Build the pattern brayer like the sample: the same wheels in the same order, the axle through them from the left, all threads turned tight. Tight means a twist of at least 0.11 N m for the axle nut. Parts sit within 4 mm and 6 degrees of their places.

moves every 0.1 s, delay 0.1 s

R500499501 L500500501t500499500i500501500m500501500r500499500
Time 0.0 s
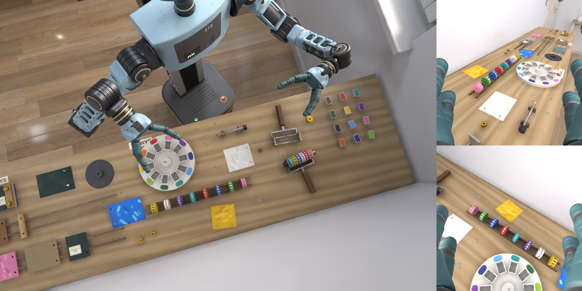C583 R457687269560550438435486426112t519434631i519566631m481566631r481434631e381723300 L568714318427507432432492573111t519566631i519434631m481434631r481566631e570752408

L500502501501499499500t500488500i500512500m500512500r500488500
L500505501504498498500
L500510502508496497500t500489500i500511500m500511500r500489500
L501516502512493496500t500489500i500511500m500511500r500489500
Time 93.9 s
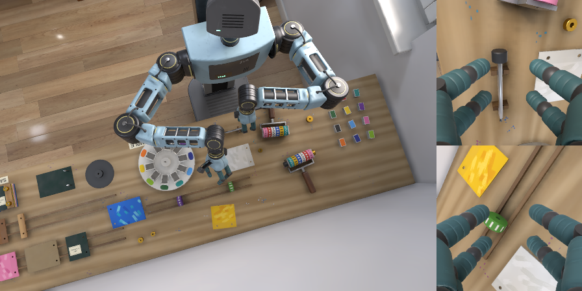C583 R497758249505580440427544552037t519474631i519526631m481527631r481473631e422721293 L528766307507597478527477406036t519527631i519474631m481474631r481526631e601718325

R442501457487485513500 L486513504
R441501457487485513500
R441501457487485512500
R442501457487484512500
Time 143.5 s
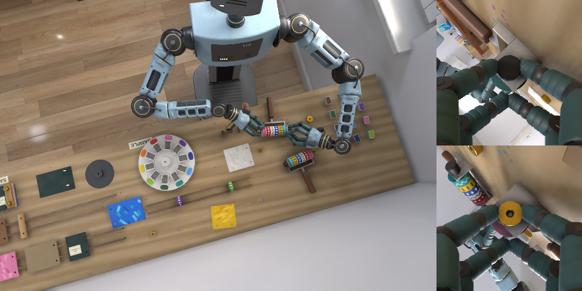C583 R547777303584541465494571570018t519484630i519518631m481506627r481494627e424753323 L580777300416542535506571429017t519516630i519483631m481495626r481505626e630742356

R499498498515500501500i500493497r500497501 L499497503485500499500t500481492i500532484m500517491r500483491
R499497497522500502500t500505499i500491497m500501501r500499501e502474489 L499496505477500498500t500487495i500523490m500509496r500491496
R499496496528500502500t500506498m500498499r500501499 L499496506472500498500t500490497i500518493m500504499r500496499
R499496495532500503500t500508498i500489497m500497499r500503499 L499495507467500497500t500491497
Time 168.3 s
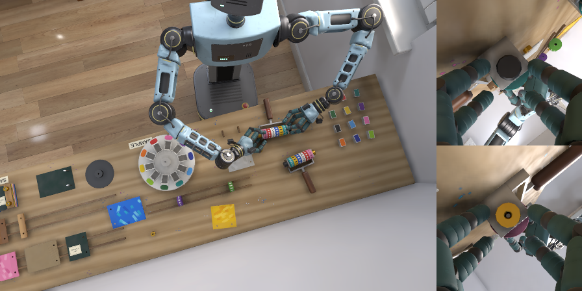C583 R547777295574547547487441579034t519475631i519525631m481525631r481476631e444742312 L580777306426547453513440421034t519525631i519475631m481475631r481525631e642726402

R496497509456500493500 L503497492544499506500
R497498510452500492500 L502497491549499507500e496529449
R497497511449500492500 L501499490551500507500e492527444
R497498511451500492500 L500499490550500507500
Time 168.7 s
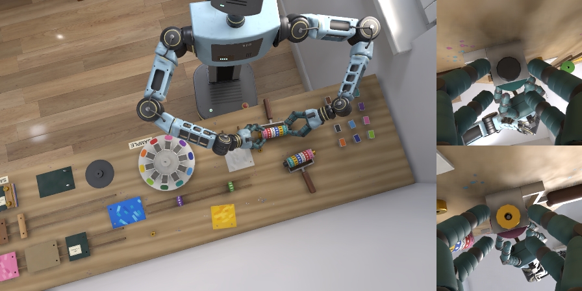C583 R546777296578558522485483597034t519475631i519525631m481525631r481475631e433737314 L581776304422557477516482403034t519525631i519475631m481475631r481525631e643734391

R497498511454499492500 L500500491547500506500
R498500512457498492500 L499501493544500506500
R500500513460498493500 L498502494540500506500
R502501512463498493500 L497503494537500505500
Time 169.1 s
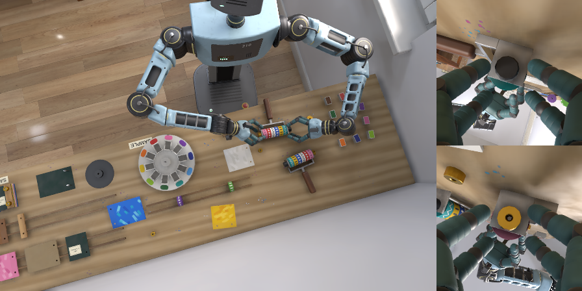C583 R546777298582556492486535593034t519475631i519525631m481525631r481475631e427729317 L582776302417555507515535408034t519525631i519475631m481475631r481525631e639741374

R504500508467499493500 L495503495532500505500
R503500504475500495500 L495502496524500503500
R501499501485501497500
hold
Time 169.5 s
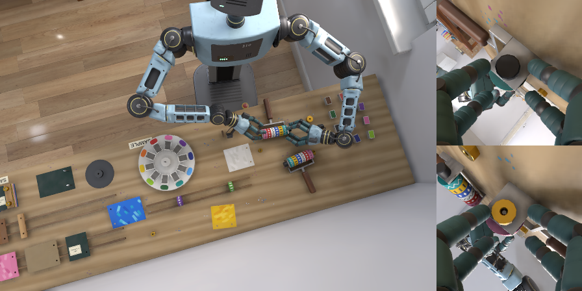C583 R547777301586544475487566574034t519475631i519525631m481525631r481475631e424742320 L581777300414544526512567427034t519525631i519475631m481475631r481525631e633745362

hold
hold
L499500501500500500500
Rt500502500i500498500m500498500r500502500 Lt500498500i500502500m500502500r500498500
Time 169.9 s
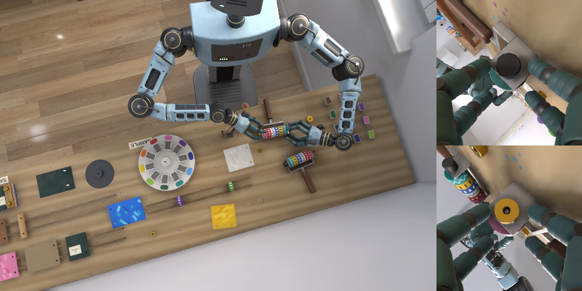C583 R547777301586542472489571570034t519475631i519525631m481525631r481475631e423745321 L580777300414542528512571430034t519525631i519475631m481475631r481525631e632745361

R500500500500498500500t500510500i500490500m500495500r500509500 L499500502500499500500t500490500i500510500m500510500r500495500
R501500498500496500500 L500500502500496500500i500510500
Rt500504500i500496500m500495500r500504500 Lt500496500i500505500m500505500r500495500
R500500498t500498500i500499500m500495500r500504500 Lt500501500i500499500m500503500r500495500
R500499499i500501500m500495500 Lr500495500
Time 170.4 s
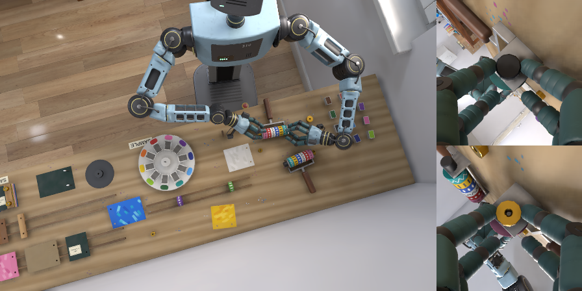C583 R547777300587542474487571569021t519481631i519518631m481520631r481483631e424743320 L580777300413542526514571431021t519518631i519480632m481483631r481520631e633745362

Rt500509497i500487496m500489496r500511496 Lt500491497i500514495m500512496r500489496
Rt500522491i500470485m500474486r500527486 Lt500480492i500531486m500527486r500474487
Rt500530484i500458472m500463474r500537474 Lt500472485i500542473m500537474r500464475
Rt500527486i500459473m500472480r500528480 Lt500475486i500539476m500526481r500474482
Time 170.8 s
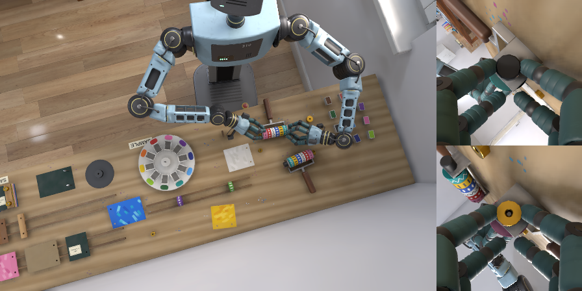C583 R547777300587542475486571569018t519483630i519517631m481508628r481493627e424743320 L580777300413542525514571431018t519516630i519482631m481494628r481508628e633745363

Rt500524488i500462476m500476484r500523484 Lt500477489i500535480m500521487r500479487
R499499501505500501500t500522490i500464479m500479487r500521487 L499498503494500499500t500479490i500533482m500518489r500482489
R499498500512500502500t500521491i500465480m500480488r500520488 L499497504487500497500t500480491i500532483m500517490r500483490
R500497498520500504500t500520491i500466481m500481489r500519489 L499496505480500496500i500531484m500517490r500484491
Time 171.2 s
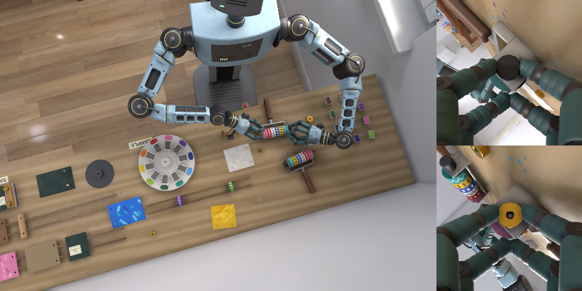C583 R547777300587542476486570570016t519485629i519517631m481506626r481496626e424742320 L580777300413542525514570430017t519516630i519483631m481496626r481506626e633745363

R500496497525500505500i500467482m500482489r500518489 L499495505474500495500t500481492i500530485m500516491
R500496495528500506500t499519492i500469484m500483491r500516491e518444489 L499496506471500494500m500515491r500485492e510494518
R500496493529501506500t499518492i500470484m500484491e516465492 L498496507470500494500t500482492i500529486m500515492r500486492e514486531
R500496492531502507500i500471485m500484492r500515492 L498497507469500494500t500482493i500528487m500514493r500486493e513486532
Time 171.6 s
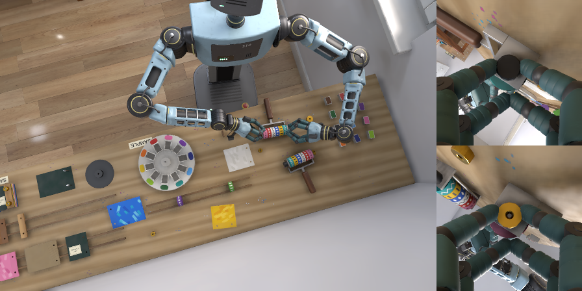C583 R548777299585551488482550584016t519484630i519517631m481506626r481496626e427729316 L580777301415551513517550415017t519516630i519483631m481496626r481506627e637743370

R501497493536501507500t500517493m500485492r500514492 L498497508464500493500t500483493i500527487m500513493r500487493
R501497493541500508500 L498498509460500492500
R501498493545500508500i500472486m500486493r500513493 L498499510456500491500i500526488m500512493r500488493
R501499493546500508500t500517493 L498500511455500491500t499484494i500525489m500511494r500489494
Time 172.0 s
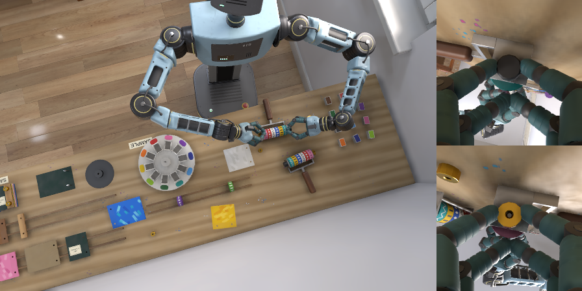C583 R548776297581558507481516597017t519484630i519517631m481506627r481496626e431729315 L580776303419559492520514403017t519516630i519483631m481496627r481507627e641738382

R501499494545500508500i500473487m500487493r500512493 L498501511456500491500i500524489r500489495
R501500494542500508500t500516494m500487494 L498502510459500492500
R501500495538500507500i500474488m500488494r500511494 L498502509463500492500
R501501496534500507500t500515494 L498503508466501493500t500485494i500523490m500510495r500490495
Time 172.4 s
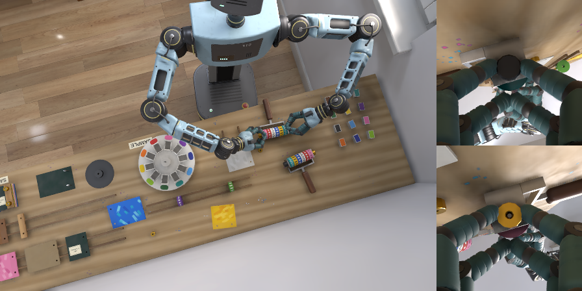C583 R548776295575555535481466592017t519484630i519517631m481507627r481496626e440736312 L579776305425555464519466408017t519516630i519482631m481496627r481507627e643730396

R500502496530500506500i500475488 L498503507470501494500m500509495
R500502497525500505500t500515494i500476489m500489495r500510495 L499503505475500495500
R500501498517500503500m500490495 L499502504483500496500r500491495
Ri500477489r500509495
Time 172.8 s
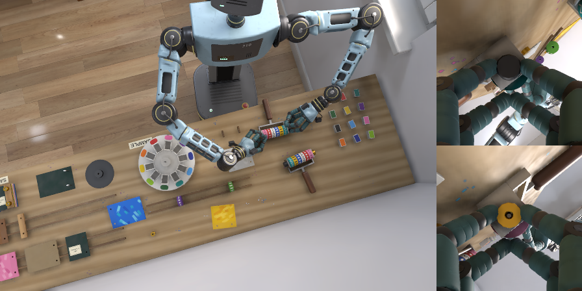C583 R549777294572545553485436575017t519484630i519517631m481507627r481496627e449740311 L579777306428545447515435425017t519516630i519482631m481496627r481507627e642726404

hold
Rt500514495i500478490
hold
hold
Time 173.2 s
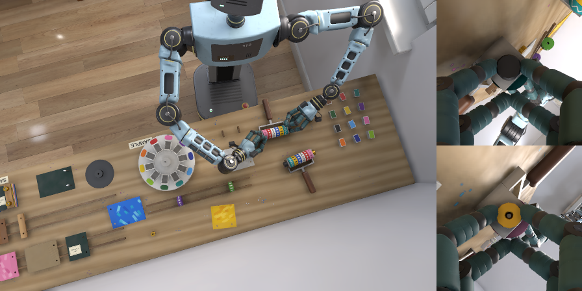C583 R549777293571541557485430570017t519484630i519517631m481507627r481495627e452741311 L579777307429542443514429431017t519516630i519482631m481496627r481507627e642725405

Rm500491496r500508496
hold
Rt500510497i500484494m500494497r500506497 Lt500490497i500516494m500507497r500493497
R499500501t500503499i500495498m500498499r500502499 Lt500497499i500505499m500502499r500498499
Rt500499500i500501500m500501500r500499500 Lt500501500i500499500m500499500r500501500
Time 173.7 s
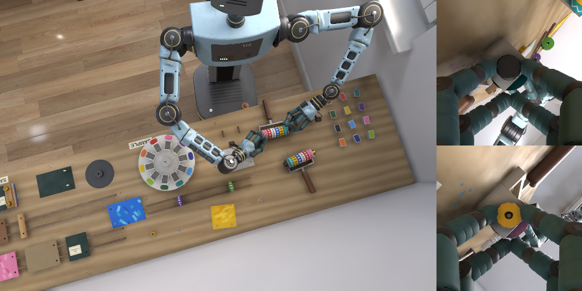C583 R549777293571542557485430570017t519483631i519517631m481507627r481495627e452741311 L579777307429542443514429431018t519517631i519482631m481496627r481507627e642725405

Rt500497500i500504500m500503500r500497500 Lt500503500i500497500m500497500r500503500
Rt500495500i500505500m500507501r500493501 Lt500505500i500495500m500493501r500507501
Rt500492500i500509500m500512502r500486502 Lt500508500i500492499m500486502r500512502
Rt500494500i500507500m500512503r500485503 Lt499506500i500495500m500485503r500512503
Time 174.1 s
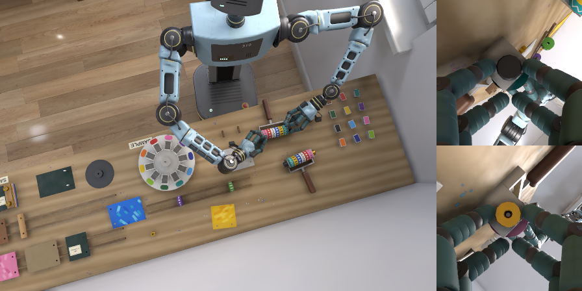C583 R549777293571541557486430570026t519478631i519521631m481512628r481491628e452741311 L579777307429542443514429431026t519521631i519478631m481491628r481512628e642725405

Rt500498500i500504500m500510503r500488503 Lt499503501m500487503r500510503
Rm500507502r500492502
Ri500499500 Lt500499500m500495501r500504501
Li500501500
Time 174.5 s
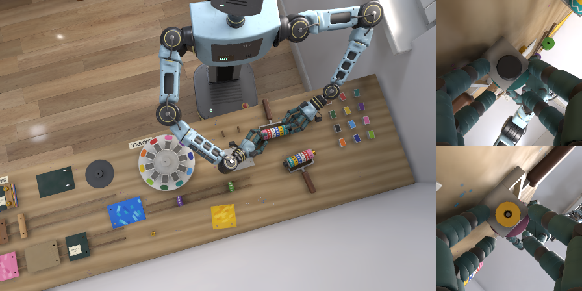C583 R549777293571542557486430570035t519475631i519526631m481523631r481477631e452741311 L579777307429542443514429431035t518526632i519474631m481477631r481523631e642725405

hold
R498499501498500500500m500501500 L499499500502500500500
R497498502491500498500r500499500 L501498499509500502500r500501500
R495497503482500496500 L503497498518500504500
R494496505473500494500 L504496497527500505500
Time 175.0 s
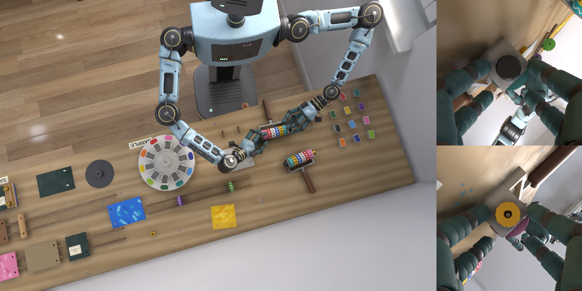C583 R548777293572544555485433573034t519475631i519525631m481525631r481476631e451741311 L579777306429544445514433427033t519525631i519475631m481475631r481525631e642725404

R494495507467500493500 L504496496533500506500
R495495508461500492500 L503496494539499507500
R495496509456500492500 L503497493544499508500
R496497510452500491500 L502498491549499509500
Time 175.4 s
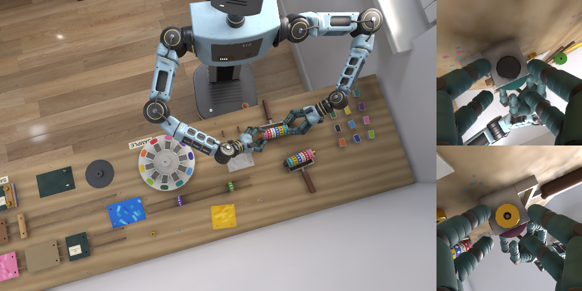C583 R547776295575555536482465592034t519475631i519525631m481525631r481475631e441737312 L580776305425555464518464408033t519525631i519475631m481475631r481525631e643729399

R497498511449500490500e468474510 L502499490552499509500e493529445
R497499511449500489500 L501499490552499509500e488527441
R497499511451500490500 L500500491549500509500e485521444
R498499512460498491500 L499501493541500507500e484519453
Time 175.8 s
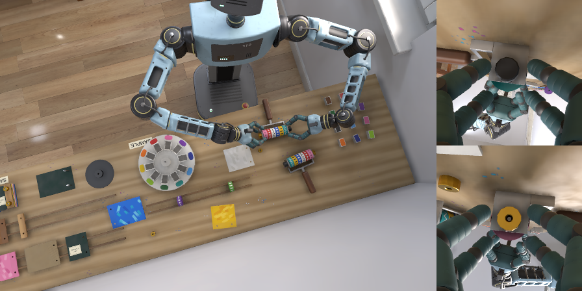C583 R546777296581559503482520596034t519475631i519525631m481525631r481475631e431730315 L582776303418558495520519404033t519525631i519475631m481475631r481525631e641738383

R499498513469497492500 L498501495532500506500e486512463
R501499512475497493500 L498502497526500505500e487511470
R502501508475499494500 L496502496525500505500
R502501505474500494500 L495503496525500505500
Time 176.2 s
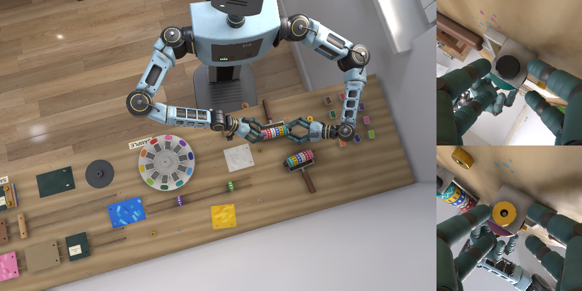C583 R547777299586550486483553583034t519475631i519525631m481525631r481475631e427726317 L581776301414550515517554418033t519525631i519475631m481475631r481525631e637743370

R501501502479501495500 L496502497520500503500
hold
R500499500
hold
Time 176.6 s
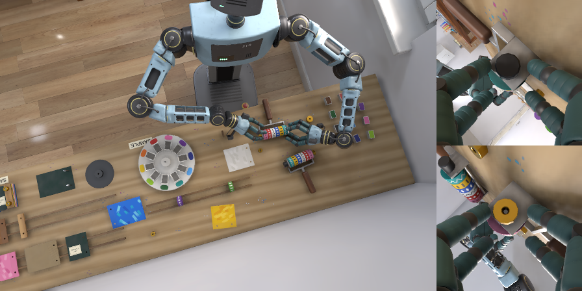C583 R547777300588542476486570570034t519475631i519525631m481525631r481475631e424741319 L580777300413543524515570430033t519525631i519475631m481475631r481525631e633745363

R500499501499500500500
hold
hold
Re499507502
Re499519506
